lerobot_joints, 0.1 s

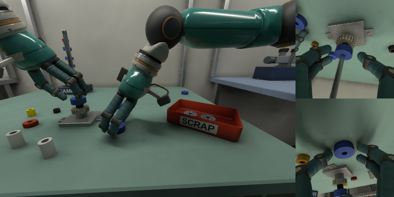R joints 93 62 -70 127 70 -60 -58, 436 -33 20, 17 44 -88, -85 53 10, 45, tips 0 -32 145, 12 30 147, -12 30 147. L joints 134 69 -111 121 -97 38 144, 515 79 85, 32 -37 -87, 54 83 -15, 48, tips 0 33 145, 12 -33 147, -12 -32 147. Torso joints 377. Base. Head -19 18. Camera 183 -30 164, 90 -31 -30, -32 -95 0
{"right_j1.pos": 92.5, "right_j2.pos": 62.2, "right_j3.pos": -70.2, "right_j4.pos": 127.0, "right_j5.pos": 70.1, "right_j6.pos": -59.8, "right_j7.pos": -58.3, "right_grip.pos": 36, "right_thumb_x.pos": 0.0, "right_thumb_y.pos": -31.8, "right_thumb_z.pos": 145.5, "right_index_x.pos": 11.5, "right_index_y.pos": 30.5, "right_index_z.pos": 146.9, "right_middle_x.pos": -11.5, "right_middle_y.pos": 29.9, "right_middle_z.pos": 147.0, "left_j1.pos": 134.4, "left_j2.pos": 68.7, "left_j3.pos": -111.3, "left_j4.pos": 120.6, "left_j5.pos": -97.1, "left_j6.pos": 38.1, "left_j7.pos": 143.6, "left_grip.pos": 38, "left_thumb_x.pos": 0.0, "left_thumb_y.pos": 32.8, "left_thumb_z.pos": 145.5, "left_index_x.pos": 11.5, "left_index_y.pos": -32.5, "left_index_z.pos": 146.7, "left_middle_x.pos": -11.5, "left_middle_y.pos": -31.7, "left_middle_z.pos": 146.6, "t1.pos": 376.5, "forward.pos": 0.0, "left.pos": 0.0, "turn_left.pos": 0.0, "pan.pos": -18.8, "tilt.pos": 17.7}

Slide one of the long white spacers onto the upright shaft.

{"right_j1.pos": 92.3, "right_j2.pos": 62.1, "right_j3.pos": -70.3, "right_j4.pos": 126.7, "right_j5.pos": 70.4, "right_j6.pos": -59.6, "right_j7.pos": -58.5, "right_grip.pos": 36, "right_thumb_x.pos": 0.0, "right_thumb_y.pos": -32.8, "right_thumb_z.pos": 146.3, "right_index_x.pos": 11.5, "right_index_y.pos": 30.6, "right_index_z.pos": 146.9, "right_middle_x.pos": -11.5, "right_middle_y.pos": 29.6, "right_middle_z.pos": 147.0, "left_j1.pos": 136.7, "left_j2.pos": 74.8, "left_j3.pos": -111.7, "left_j4.pos": 127.0, "left_j5.pos": -96.0, "left_j6.pos": 39.3, "left_j7.pos": 141.6, "left_grip.pos": 38, "left_thumb_x.pos": 0.0, "left_thumb_y.pos": 32.4, "left_thumb_z.pos": 145.4, "left_index_x.pos": 11.5, "left_index_y.pos": -32.2, "left_index_z.pos": 145.9, "left_middle_x.pos": -11.5, "left_middle_y.pos": -31.3, "left_middle_z.pos": 146.8, "t1.pos": 376.6, "forward.pos": 0.1, "left.pos": 0.0, "turn_left.pos": 0.0, "pan.pos": -18.7, "tilt.pos": 17.7}
